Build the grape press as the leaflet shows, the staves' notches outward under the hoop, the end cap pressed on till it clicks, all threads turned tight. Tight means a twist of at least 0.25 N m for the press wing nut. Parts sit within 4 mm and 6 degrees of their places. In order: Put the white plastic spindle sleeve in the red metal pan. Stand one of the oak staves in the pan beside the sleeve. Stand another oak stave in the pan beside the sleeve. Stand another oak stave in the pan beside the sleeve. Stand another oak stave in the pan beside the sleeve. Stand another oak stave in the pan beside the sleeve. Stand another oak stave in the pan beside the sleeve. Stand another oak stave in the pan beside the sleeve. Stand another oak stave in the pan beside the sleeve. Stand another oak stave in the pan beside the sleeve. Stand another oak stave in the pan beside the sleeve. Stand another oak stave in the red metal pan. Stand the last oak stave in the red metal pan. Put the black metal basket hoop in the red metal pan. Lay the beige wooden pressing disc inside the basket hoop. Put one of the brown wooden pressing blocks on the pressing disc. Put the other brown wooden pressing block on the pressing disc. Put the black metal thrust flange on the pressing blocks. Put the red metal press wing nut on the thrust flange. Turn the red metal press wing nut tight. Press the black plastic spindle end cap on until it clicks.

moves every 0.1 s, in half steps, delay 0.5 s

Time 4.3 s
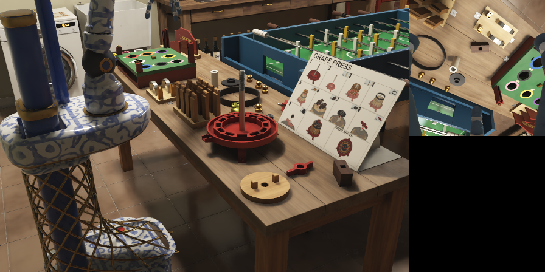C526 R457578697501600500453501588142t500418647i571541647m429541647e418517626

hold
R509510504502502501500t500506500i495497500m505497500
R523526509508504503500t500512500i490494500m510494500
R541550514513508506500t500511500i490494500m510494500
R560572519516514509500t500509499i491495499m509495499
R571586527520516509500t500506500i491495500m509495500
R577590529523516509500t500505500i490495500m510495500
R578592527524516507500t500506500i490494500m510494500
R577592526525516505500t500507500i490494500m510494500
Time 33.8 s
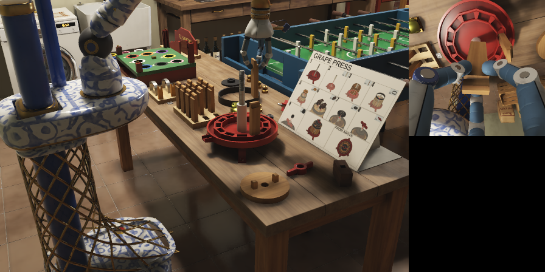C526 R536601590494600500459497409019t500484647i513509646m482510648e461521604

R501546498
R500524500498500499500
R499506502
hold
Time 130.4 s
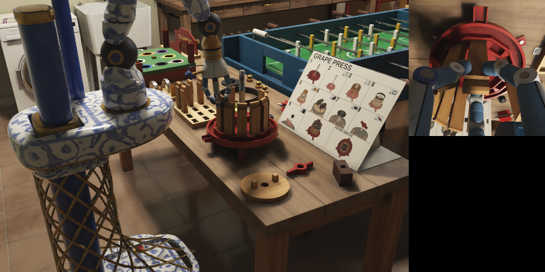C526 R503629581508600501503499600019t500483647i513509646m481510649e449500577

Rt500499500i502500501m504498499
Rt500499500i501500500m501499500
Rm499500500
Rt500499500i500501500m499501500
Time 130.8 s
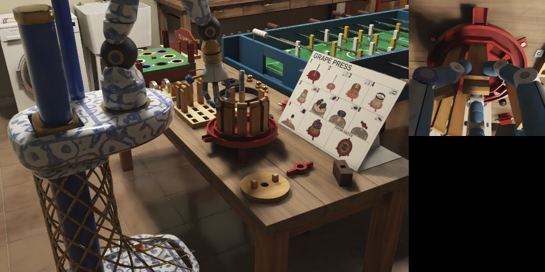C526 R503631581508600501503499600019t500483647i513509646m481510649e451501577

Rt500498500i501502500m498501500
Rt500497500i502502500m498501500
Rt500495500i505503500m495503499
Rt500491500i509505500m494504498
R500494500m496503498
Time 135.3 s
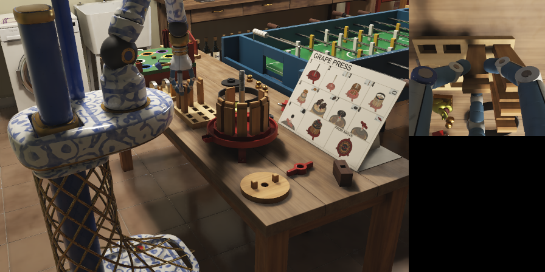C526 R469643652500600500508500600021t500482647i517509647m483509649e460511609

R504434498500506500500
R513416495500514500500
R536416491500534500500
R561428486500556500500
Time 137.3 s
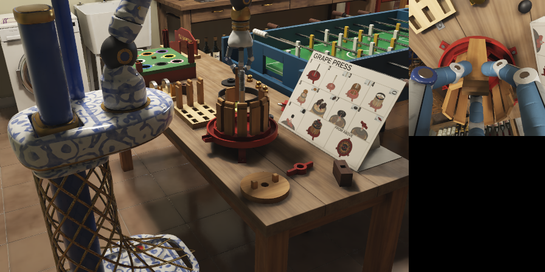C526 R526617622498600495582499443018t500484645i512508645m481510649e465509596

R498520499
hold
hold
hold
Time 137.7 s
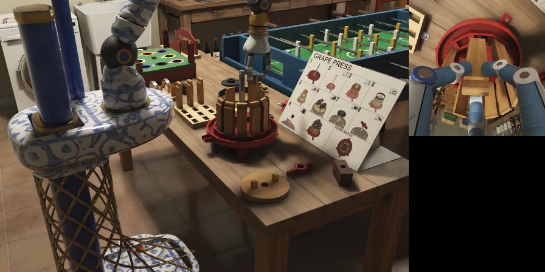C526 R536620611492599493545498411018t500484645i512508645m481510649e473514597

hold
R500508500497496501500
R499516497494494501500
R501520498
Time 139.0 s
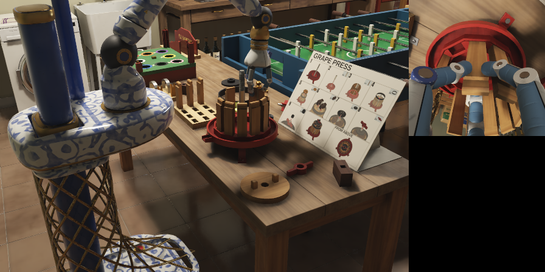C526 R537632610492599490547495412018t500484645i512508645m481510649e478519600

Rt500499500m499500500
Ri500501499m499501500
Rt500498499i501502500m498501500
Rt500497500i502502500m498501500
R500500500t500494500i506504500m495503499
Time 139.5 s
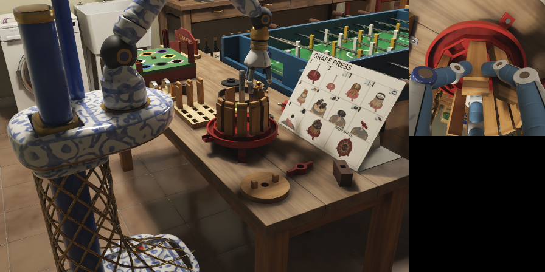C526 R537631610492599490547495412018t500484645i512508645m481510649e479519600

Rt500491501i509505501m494504498
Ri508504501m496503498
Rt500495501i506503501m499502499
Ri503501501
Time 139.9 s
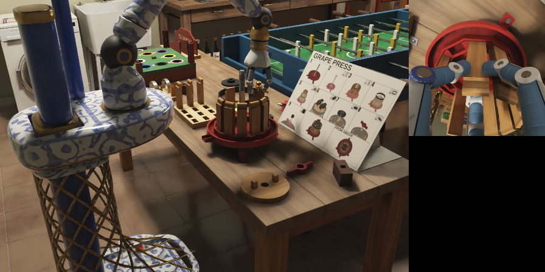C526 R536632610492599490547495412022t500482645i514509645m479511649e479519600

Rm501500500
hold
R500498500
R500480500
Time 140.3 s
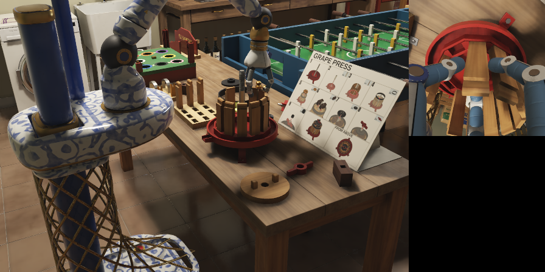C526 R536632610492599490547495412038t500474646i522513646m474514647e479519600

R499460502500498500500
R493442507500490500500
R486436517500480500500
R469454537503458499500
R453480558503434499500
R443498572503418499500
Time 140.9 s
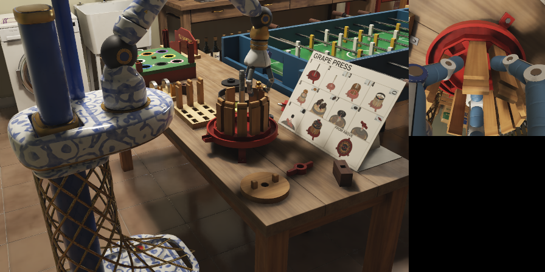C526 R537629610492599490547495412039t500473646i524514647m475514647e477517600

R439506577503412499500
R438508576504410501500
R438506576506410502500
R439508577506410502500
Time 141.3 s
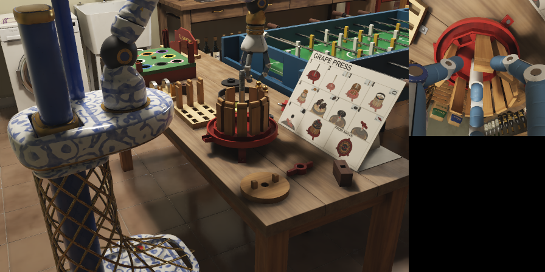C526 R532618616495599490567496426039t500473646i524514647m475514647e468511598

R438508579505410503500e493498503
R438508576503410502500
R439506577505410503500
R439506577504410505500
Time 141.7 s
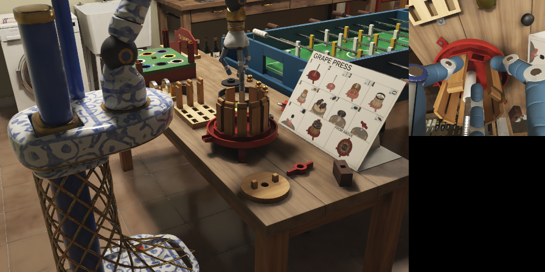C526 R520619630501600491597496475039t500473646i524514647m475514647e463509599

R441508576501410506500
R442512574501414506500
R446516572501420506500
R457538558502434504500
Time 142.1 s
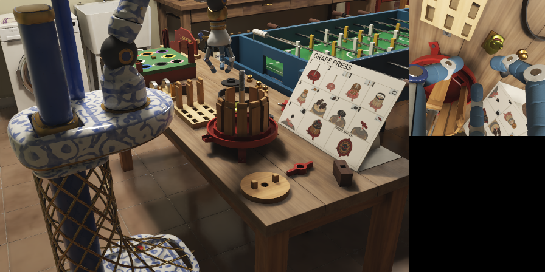C526 R507621647504600496591498542039t500473646i524514647m475514647e461508601

R471562538501454503500
R485568519502476501500
R495562507
R499552502
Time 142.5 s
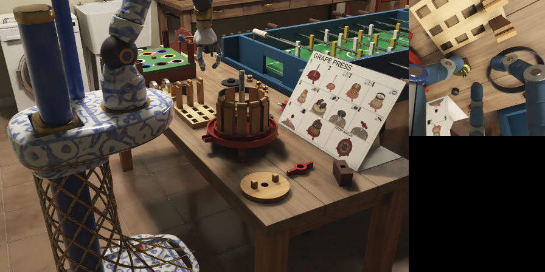C526 R493623664502600499544500590039t500473646i524514647m475514647e463511606

R500542500
R501526498
R499508497500500500500
hold
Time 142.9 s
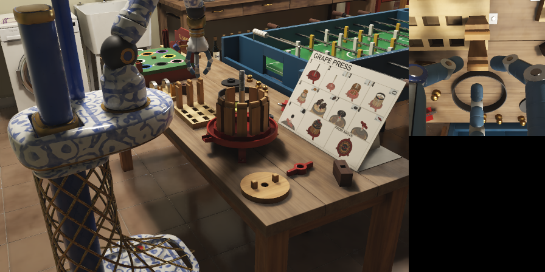C526 R486634674500600499509501600039t500473646i524514647m475514647e468518614

R500498500
hold
hold
Rt500504501i497498501m503498501
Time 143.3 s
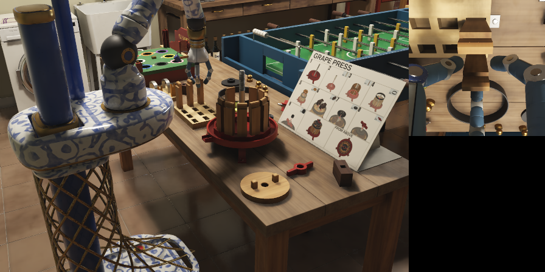C526 R486643674500600500508500600039t500473646i524514647m475514647e471522618

hold
Rt500504501
Rt500506500i496498500m503498501
Rt500506499i496497499m503498500
Rt500505499i495497499m504498500
Ri496497499m505498499
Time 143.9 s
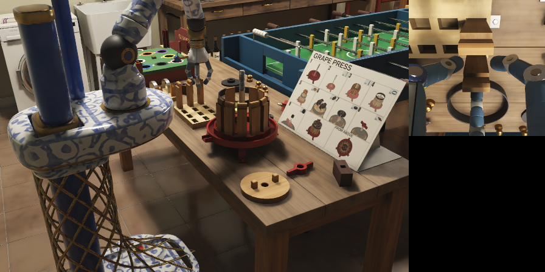C526 R486643674500600500508500600039t500473647i523514647m476514647e470522618

Rm505498500
Ri498499500m505498499
Rt500501500i497499500m505497499
Ri496499499m505497498
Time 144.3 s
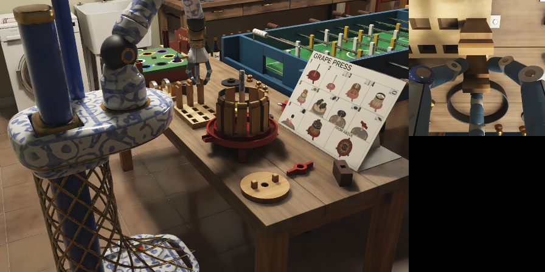C526 R486643674500600500508500600028t500480647i519511647m479512648e470522618

Rt500503499i494499498
R500496500i494500498
R500478500t500504499i493500498
R498456499t500503499i494501498
R499430494
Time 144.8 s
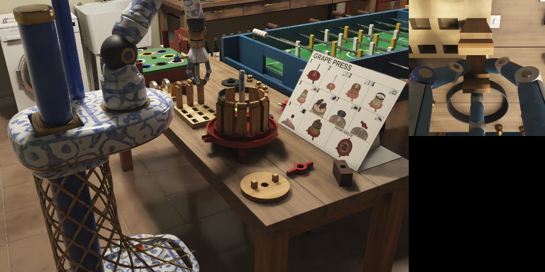C526 R486643674500600500508500600021t500482647i516509647m483510648e470522618

R503412485500502500500
R506406463500506500500
R510414436499512497500
R514440410499516497500
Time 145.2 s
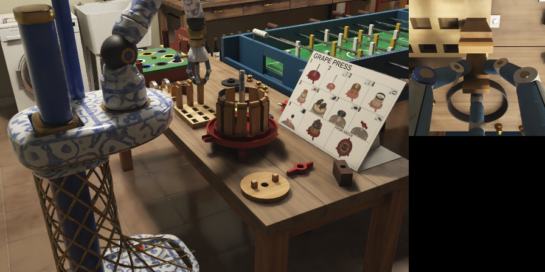C526 R486641674500600500508500600019t500483647i514508647m482510649e470521617

R519468392499520497500
R521490381499522497500
R521500378499522497500
R520504380498522496500
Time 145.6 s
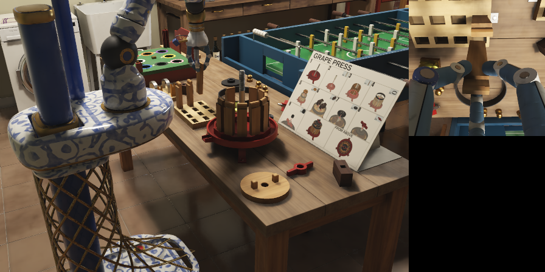C526 R486624670501600500510500599019t500484646i513509646m482510649e464512608

R521504381498522496500
R521504381498522496500
R520504380498520496500
R521506381498520496500
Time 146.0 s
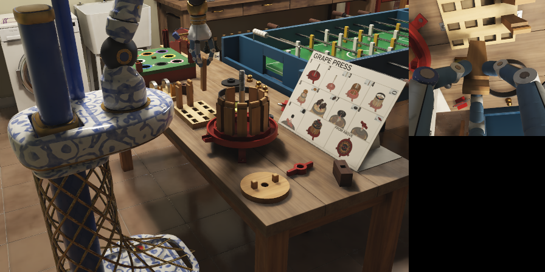C526 R490615648503600501524498597019t500484646i513509646m482510649e452503593

R519508387498520496500
R517516405497518498500
R512524430497514498500
R507532461
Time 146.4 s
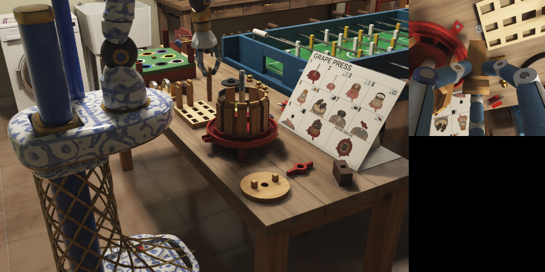C526 R495616622506600500540497592019t500484646i513509646m482510649e443499584

R504532488
R501520498498500499500
hold
hold
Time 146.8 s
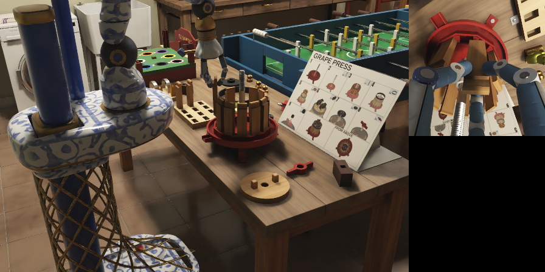C526 R499618598508600499552496585019t500484646i513509646m482510649e439498580

hold
R502506504500498500500
R502514504501496503500
R501516503
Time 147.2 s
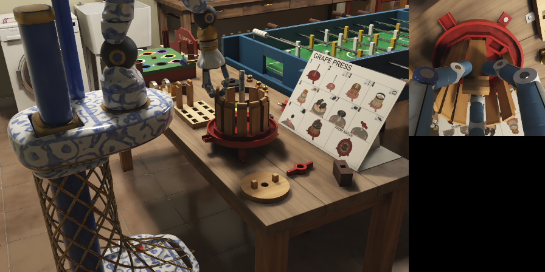C526 R500624593509600498555497584019t500484646i513509646m482510649e444499579

R500518500
R500522500
R500524500
R500516500
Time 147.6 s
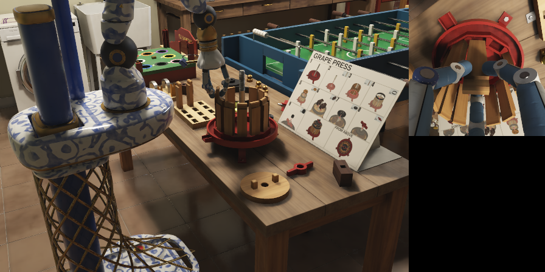C526 R500625593509600498554497584019t500484646i513509646m482510649e445499579

hold
hold
hold
Rt500499500i502500500m505498498
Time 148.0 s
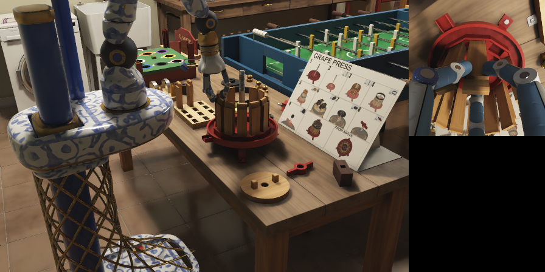C526 R501629593508600498553498585019t500484646i513509646m482510649e450500580

Ri501500500m502499499
Rm499500500
Rt500499500i500501500m498501500
Rt500498500i501502500m498501500
Rt500497500i502502500m498501500
